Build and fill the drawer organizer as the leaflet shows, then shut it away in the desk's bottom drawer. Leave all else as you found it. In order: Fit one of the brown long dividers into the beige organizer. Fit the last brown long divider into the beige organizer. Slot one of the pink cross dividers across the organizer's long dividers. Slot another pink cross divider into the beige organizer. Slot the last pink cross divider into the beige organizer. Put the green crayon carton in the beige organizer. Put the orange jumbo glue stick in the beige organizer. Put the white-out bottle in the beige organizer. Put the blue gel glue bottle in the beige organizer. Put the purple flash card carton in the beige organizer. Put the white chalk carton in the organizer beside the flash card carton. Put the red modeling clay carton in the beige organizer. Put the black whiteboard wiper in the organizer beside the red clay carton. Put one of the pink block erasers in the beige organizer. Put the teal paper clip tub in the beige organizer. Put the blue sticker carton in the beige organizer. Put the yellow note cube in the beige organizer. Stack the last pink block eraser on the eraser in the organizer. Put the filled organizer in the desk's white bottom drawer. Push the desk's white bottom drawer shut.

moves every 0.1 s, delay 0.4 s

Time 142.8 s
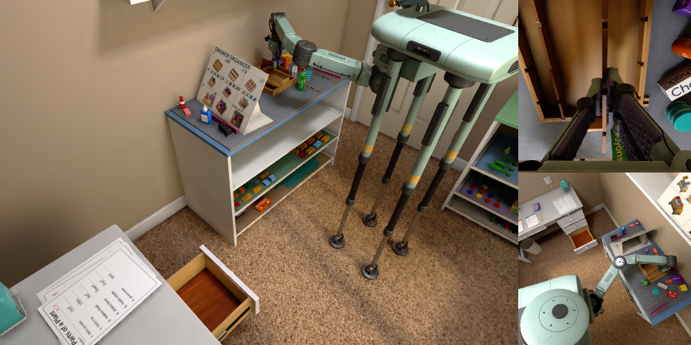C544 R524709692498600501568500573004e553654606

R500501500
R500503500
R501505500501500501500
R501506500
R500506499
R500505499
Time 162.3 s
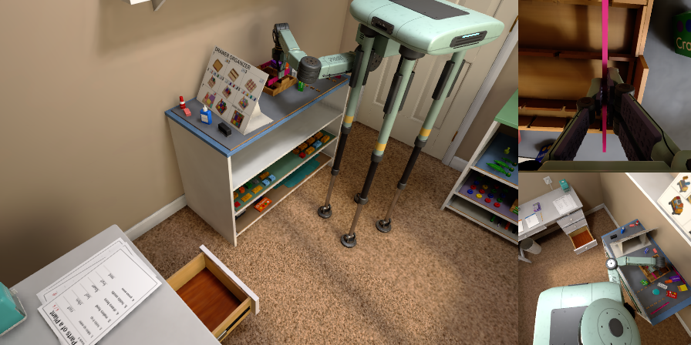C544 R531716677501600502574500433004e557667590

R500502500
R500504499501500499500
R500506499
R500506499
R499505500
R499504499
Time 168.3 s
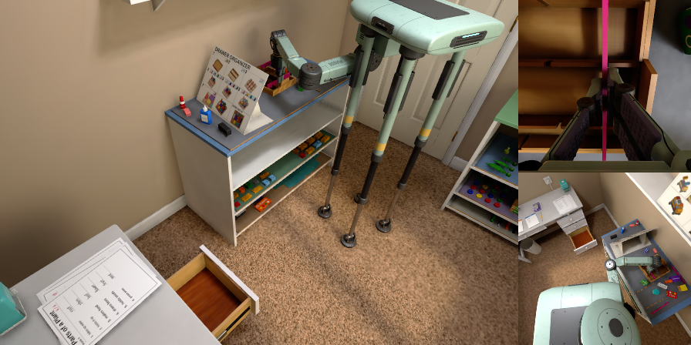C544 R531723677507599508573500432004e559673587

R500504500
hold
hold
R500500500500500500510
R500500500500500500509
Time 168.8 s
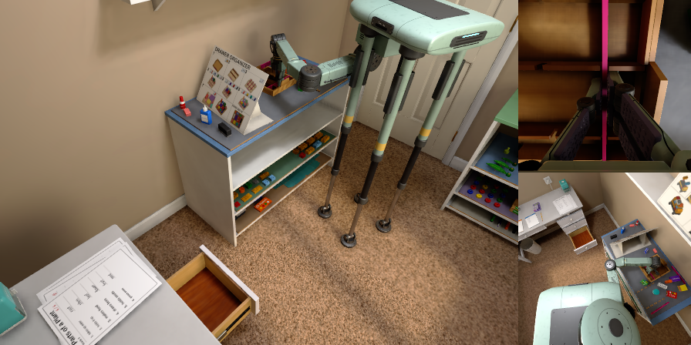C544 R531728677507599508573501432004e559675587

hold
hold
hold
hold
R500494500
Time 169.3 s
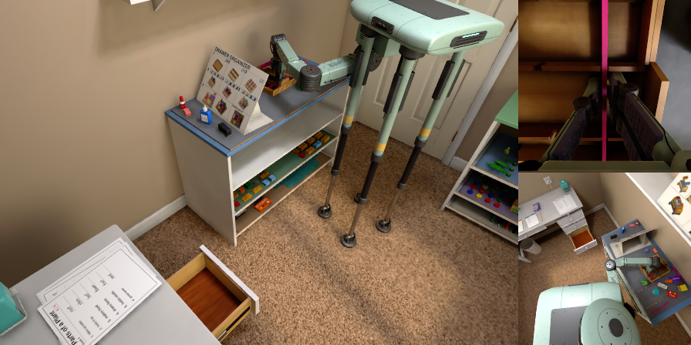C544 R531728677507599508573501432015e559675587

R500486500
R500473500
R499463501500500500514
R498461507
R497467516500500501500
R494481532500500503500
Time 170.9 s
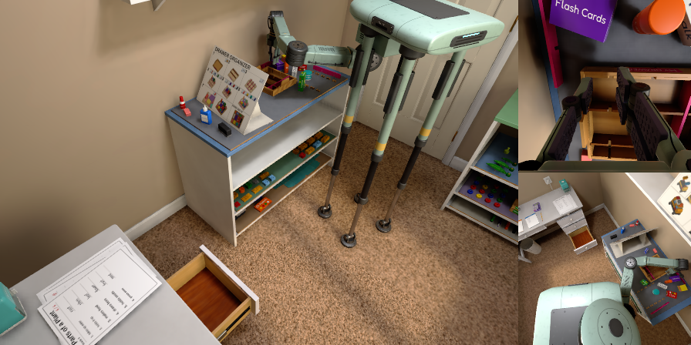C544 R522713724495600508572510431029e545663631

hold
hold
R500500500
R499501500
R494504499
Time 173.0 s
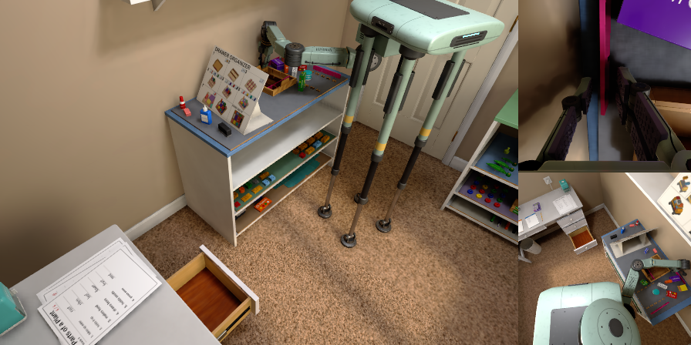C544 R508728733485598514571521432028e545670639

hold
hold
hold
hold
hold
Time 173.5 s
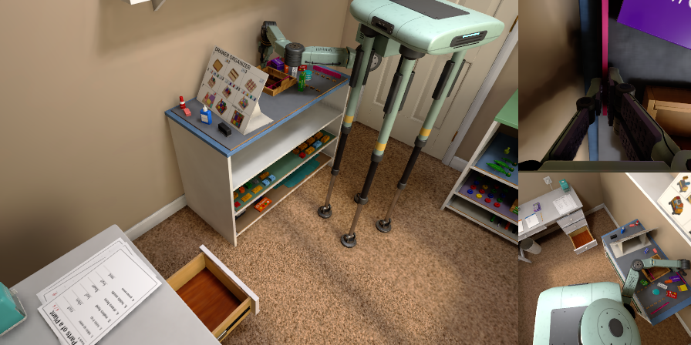C544 R508728733485598514571521432004e545670639

hold
R500494500
R500486500
R501476498500498500500
R503469495500495500500
R508470488499488499500
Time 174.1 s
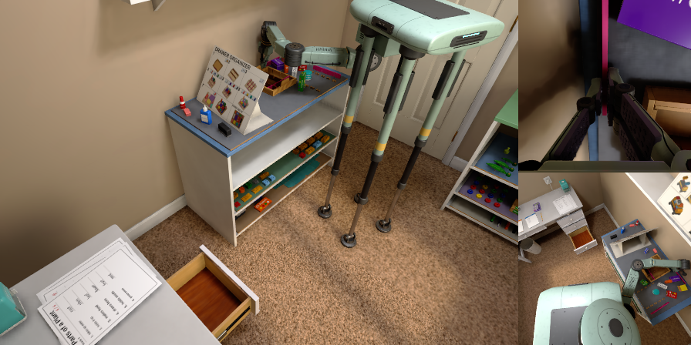C544 R508727733485598514571521432004e545670639

R513476480499480498500
R517483472499473498500e501492480
R520489466499468498500e502493475
R522492464499464497500
R522492465499463497500
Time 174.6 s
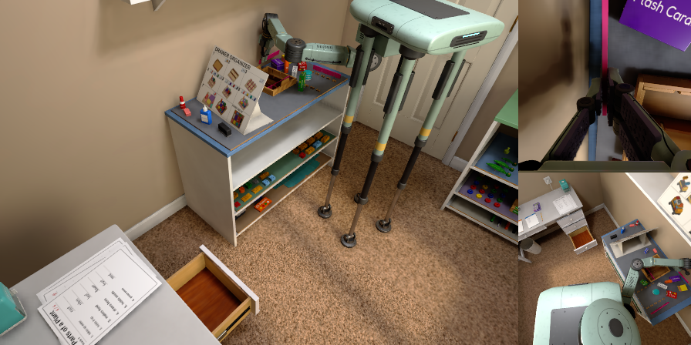C544 R510715730484598512579520442004e545662635

R521493468500464497500
R518495472500465497500
R515495477500464497500
R512496481501464497500
R509497486501464497500
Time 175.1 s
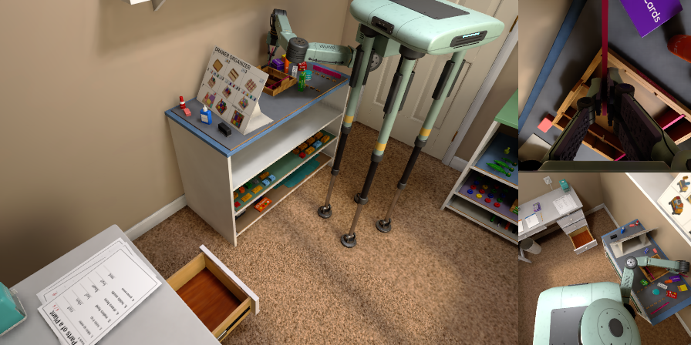C544 R521709712483599501599517498004e547658621

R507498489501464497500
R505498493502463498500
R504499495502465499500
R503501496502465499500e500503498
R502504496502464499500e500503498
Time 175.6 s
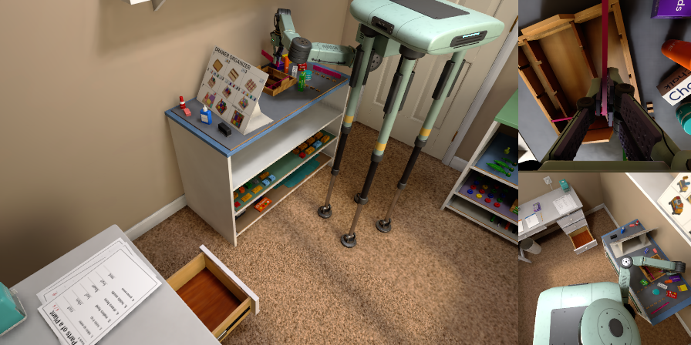C544 R528706701491599493575511565004e548655616

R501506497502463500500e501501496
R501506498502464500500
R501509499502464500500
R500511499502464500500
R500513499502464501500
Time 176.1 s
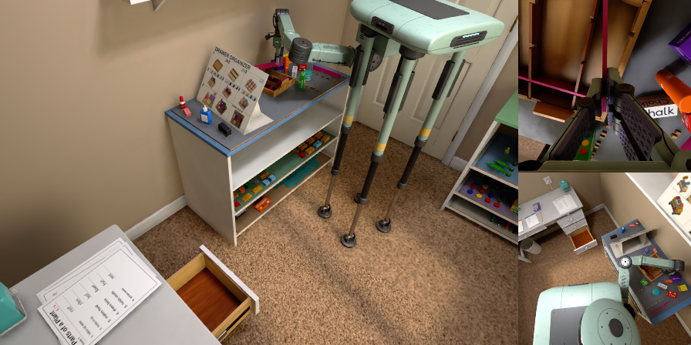C544 R529708699497600494519507598004e549655614

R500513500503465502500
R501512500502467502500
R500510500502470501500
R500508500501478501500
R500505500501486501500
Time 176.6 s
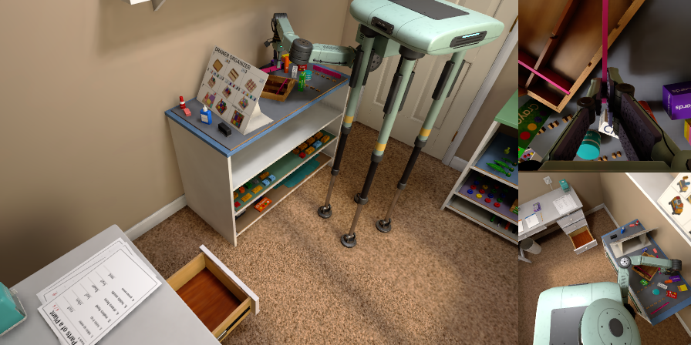C544 R529713699499600496461503592004e549656612

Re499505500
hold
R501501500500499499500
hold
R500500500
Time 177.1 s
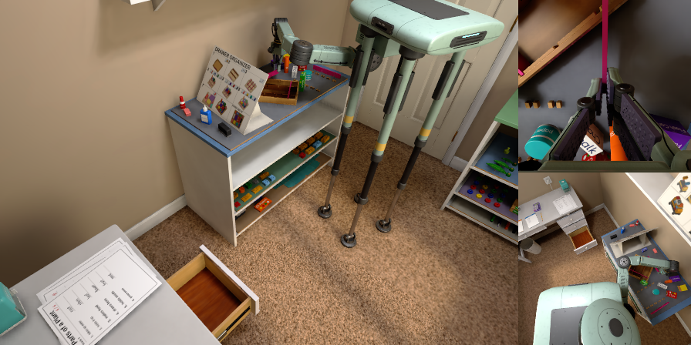C544 R529717699497600498428500569004e549657611

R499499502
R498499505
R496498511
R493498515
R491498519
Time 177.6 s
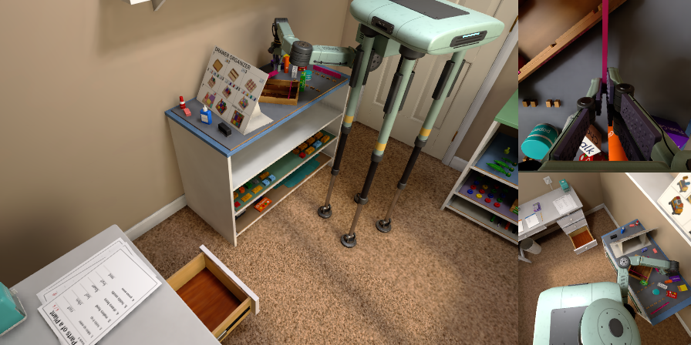C544 R529717699498600498427500569004e549657612

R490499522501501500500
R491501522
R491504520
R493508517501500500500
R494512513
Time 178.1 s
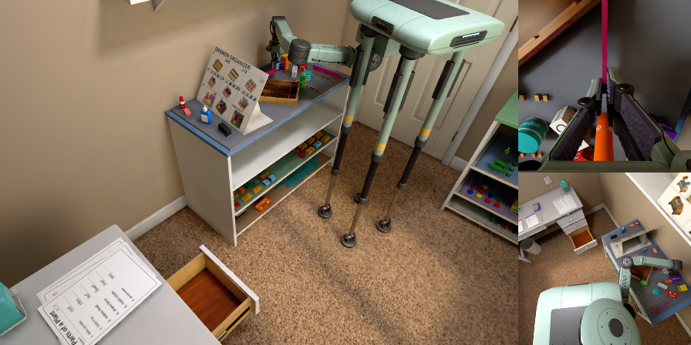C544 R526716707499600498427501569004e547657621

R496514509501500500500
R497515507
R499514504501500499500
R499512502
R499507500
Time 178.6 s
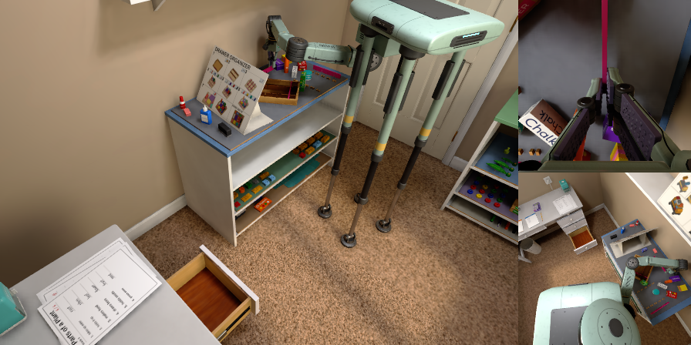C544 R522720715500600499428501569004e546660629

R500504500
hold
R500501500501500500513
hold
hold
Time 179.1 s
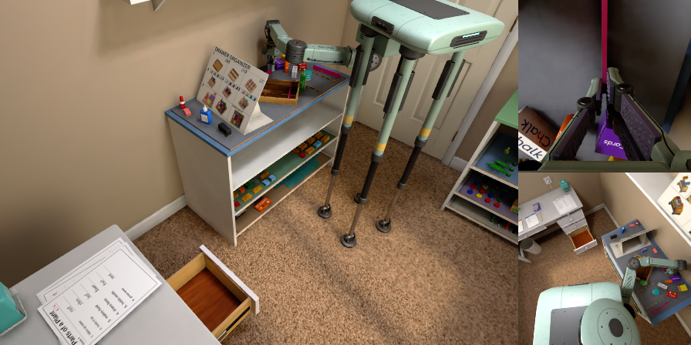C544 R522726717500600499428500569004e545663630

hold
hold
hold
R497500497
R493501493
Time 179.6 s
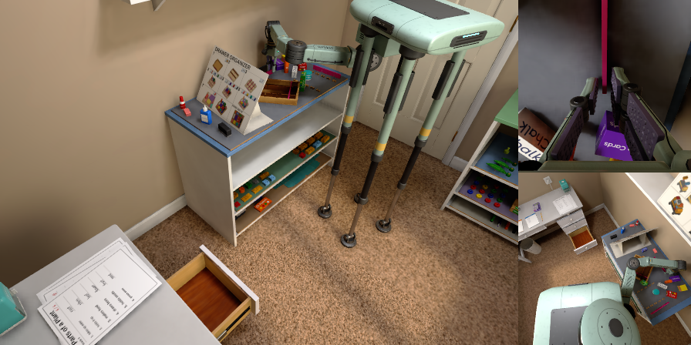C544 R522726717500600500428500569019e545663629

R488501487
R484502482
R480502479
R478502477
R480502478
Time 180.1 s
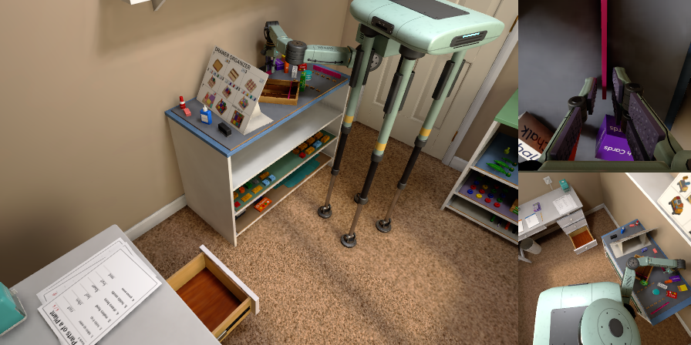C544 R519726714500600500428500569019e545663627

R481502479
R486502485
R491501490
hold
hold
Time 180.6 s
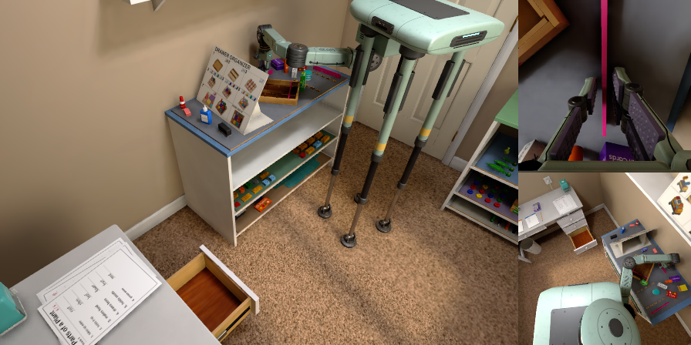C544 R507728702500600500428500569019e546664620

R500500500499500500481
hold
R500500500500500500500
hold
hold
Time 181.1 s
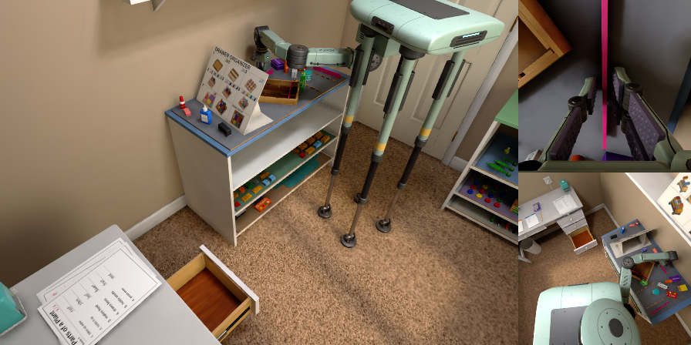C544 R506728700500600500428500569019e546664619

hold
hold
hold
hold
hold
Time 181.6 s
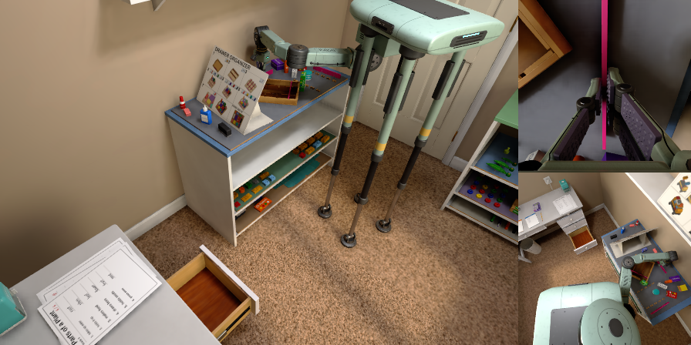C544 R506728700500600500428500569004e546664619

R505488498
R511475495
R520464490
R527462486
R527467486e508485480
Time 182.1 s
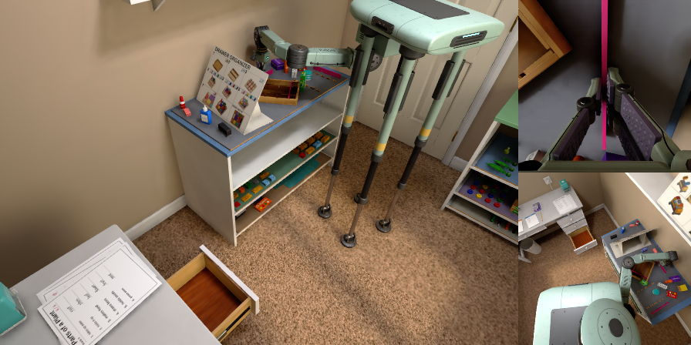C544 R507726700500600500428500569004e547663619

R520475490
R511486495
R504495498
hold
R500500500
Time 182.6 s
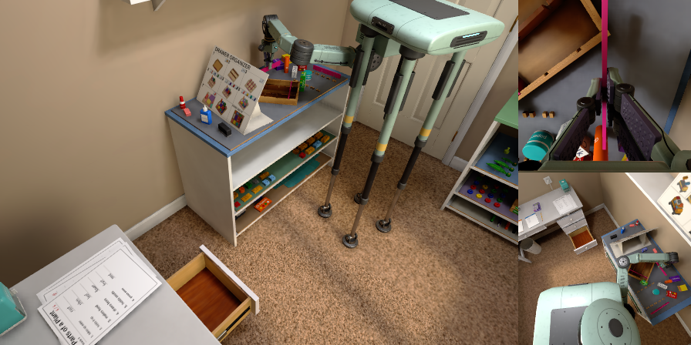C544 R519708694499600500428499569004e550654609

B498500501
B491496511
B478488527
B466480544
B460476551
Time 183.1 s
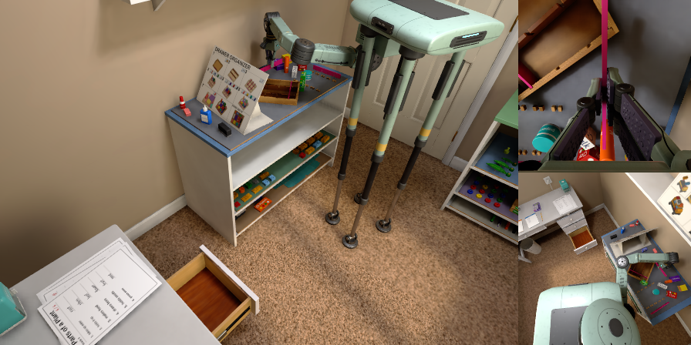C544 R519708693500600500427500569004e551654609

B462477549
B472484535
B487492517
hold
hold
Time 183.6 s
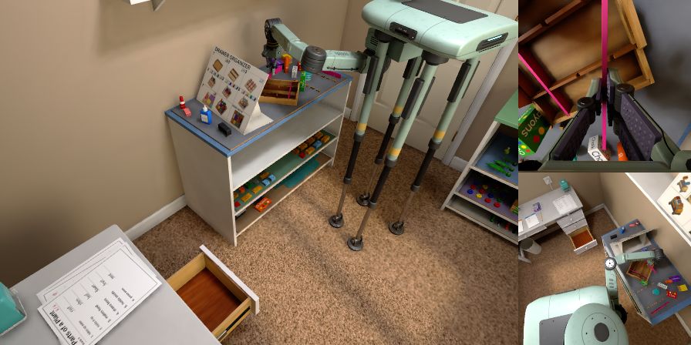C544 R521707661500600500418500557004e564654582

hold
hold
hold
hold
R503498500500494500500
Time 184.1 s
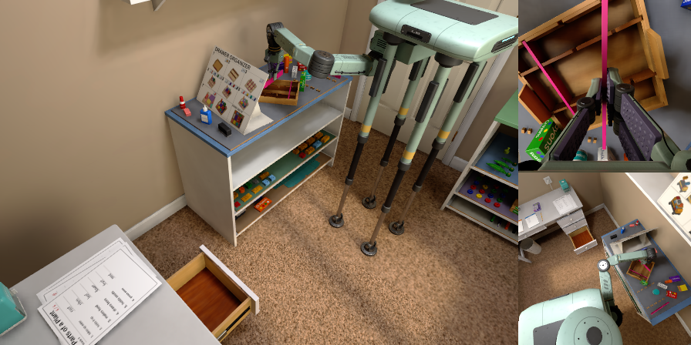C544 R521708655500600500417500555004e567654577

R508499501499487500500
R513511501499479501500
R516524501498474501500
R514524501499478500500
R509516501499485500500
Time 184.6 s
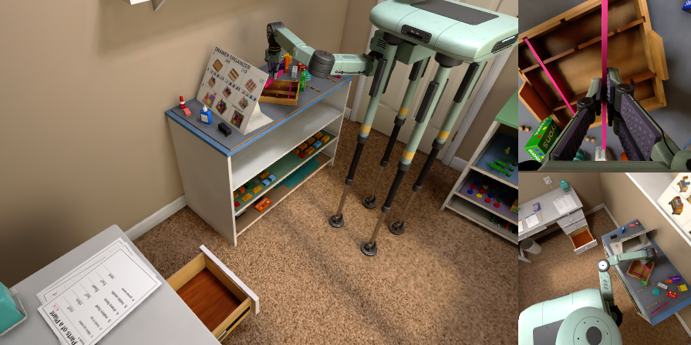C544 R524708655500600499410500544004e567653577

R504507500500493500500
hold
hold
R500500500500500500500
hold
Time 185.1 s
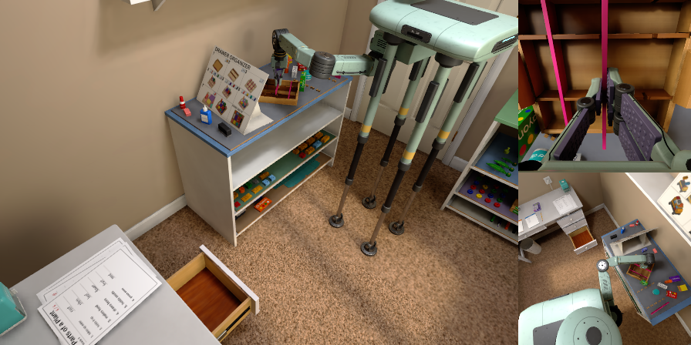C544 R529717655500600497401500517004e568654575

R500502501
R500504502499500500500
R500506501
R500506500
R500504500500500501500
R500503501499500501500
R500502502
